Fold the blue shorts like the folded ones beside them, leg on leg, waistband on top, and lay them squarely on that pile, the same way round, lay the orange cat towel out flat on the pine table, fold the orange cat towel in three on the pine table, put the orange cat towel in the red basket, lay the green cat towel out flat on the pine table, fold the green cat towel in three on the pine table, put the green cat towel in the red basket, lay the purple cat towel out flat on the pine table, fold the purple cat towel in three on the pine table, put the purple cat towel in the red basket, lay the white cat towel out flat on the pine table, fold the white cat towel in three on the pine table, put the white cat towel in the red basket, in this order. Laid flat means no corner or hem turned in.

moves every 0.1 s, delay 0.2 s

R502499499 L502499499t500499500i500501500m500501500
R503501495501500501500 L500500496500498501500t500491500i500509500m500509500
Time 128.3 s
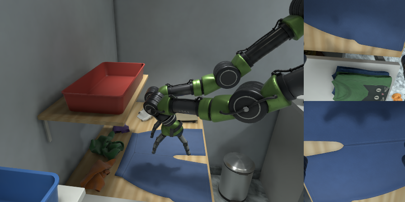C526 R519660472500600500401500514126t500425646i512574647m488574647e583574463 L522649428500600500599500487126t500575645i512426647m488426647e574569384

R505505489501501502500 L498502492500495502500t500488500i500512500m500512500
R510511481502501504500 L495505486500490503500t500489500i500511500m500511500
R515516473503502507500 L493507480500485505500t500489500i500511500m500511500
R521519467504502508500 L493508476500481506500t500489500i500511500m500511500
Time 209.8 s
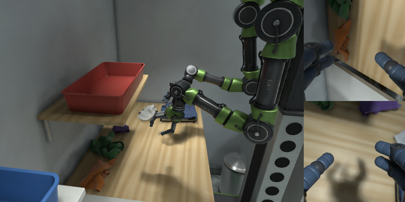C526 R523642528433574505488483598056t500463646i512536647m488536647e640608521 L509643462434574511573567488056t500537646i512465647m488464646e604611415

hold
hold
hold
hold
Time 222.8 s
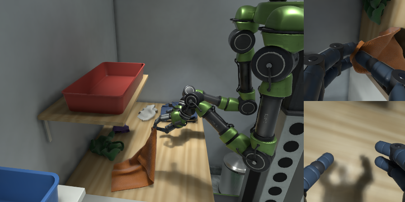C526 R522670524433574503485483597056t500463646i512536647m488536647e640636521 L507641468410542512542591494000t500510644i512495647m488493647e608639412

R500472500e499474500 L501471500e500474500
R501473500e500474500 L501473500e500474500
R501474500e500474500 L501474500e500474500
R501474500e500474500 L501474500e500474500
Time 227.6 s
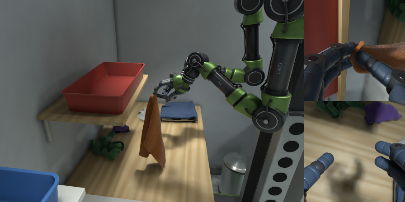C526 R522627524433574503485483597056t500463646i512536647m488536647e640593521 L507598468410542512542591494000t500510644i512495647m488493647e608596412

hold
hold
hold
hold
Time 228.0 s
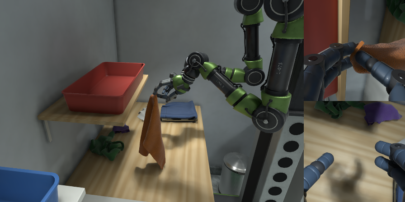C526 R522627524433574503485483597056t500463646i512536647m488536647e640593521 L507598468410542512542591494000t500510644i512495647m488493647e608596412

hold
hold
hold
hold
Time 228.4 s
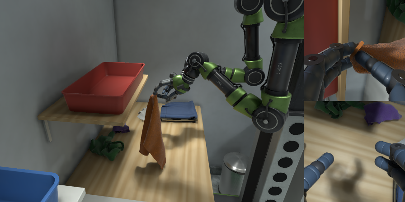C526 R522627524433574503485483597056t500463646i512536647m488536647e640593521 L507598468410542512542591494000t500510644i512495647m488493647e608596412

hold
hold
hold
hold
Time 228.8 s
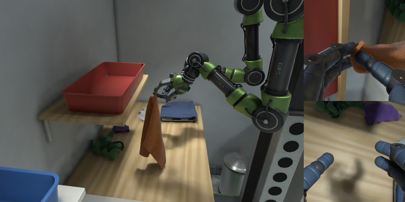C526 R522627524433574503485483597056t500463646i512536647m488536647e640593521 L507598468410542512542591494000t500510644i512495647m488493647e608596412

hold
hold
hold
hold
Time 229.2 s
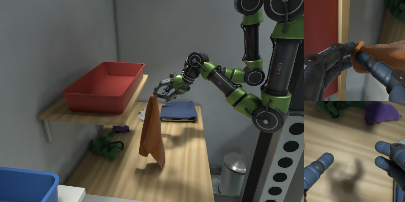C526 R522627524433574503485483597056t500463646i512536647m488536647e640593521 L507598468410542512542591494000t500510644i512495647m488493647e608596412

hold
hold
hold
hold
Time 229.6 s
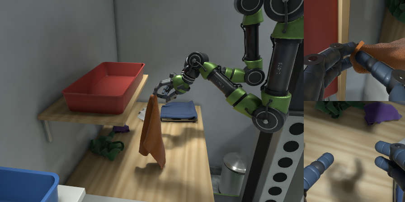C526 R522627524433574503485483597056t500463646i512536647m488536647e640593521 L507598468410542512542591494000t500510644i512495647m488493647e608596412

hold
hold
hold
hold
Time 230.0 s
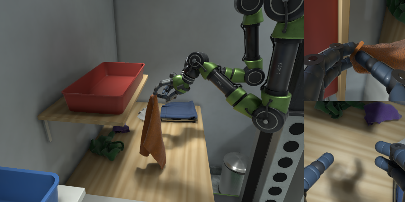C526 R522627524433574503485483597056t500463646i512536647m488536647e640593521 L507598468410542512542591494000t500510644i512495647m488493647e608596412

hold
hold
R501500499t500501499m500499500 L501499499498501501500
R502501498500499500500t500509498i500494499m500494499 L501498499496503501500
R502502497499499501500t500503500i500497500m500498500 L501497499492505502500
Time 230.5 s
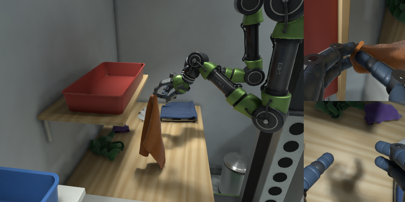C526 R522627524433574503485483597056t500463646i512536647m488535647e640593521 L507598468410542512542591493000t500510644i512495647m488493647e608596412

R503503497499498501500t500510498i500492499m500492499 L501496499490507503500
R503504497499498501500t500498500i500501500m500501500 L501495500488508503500
R503504496499498501500 L501495500488509503500
R503504496499498501500t500495501 L501495500487509503500
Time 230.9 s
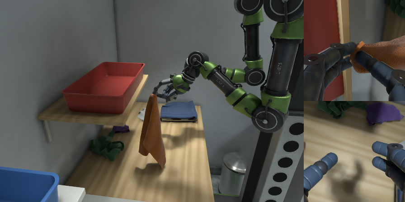C526 R522628523433574501483484597043t500470645i512530646m488530646e641593521 L507597468410541514539590483000t500509644i512495647m488493647e608596412

R502503496499498502500 L501495499487508502500
R503503496499498502500 L501495499487508502500i500527484
R503503496499498501500 L501494499487508502500
R503504496499498501500 L501494500487508502500
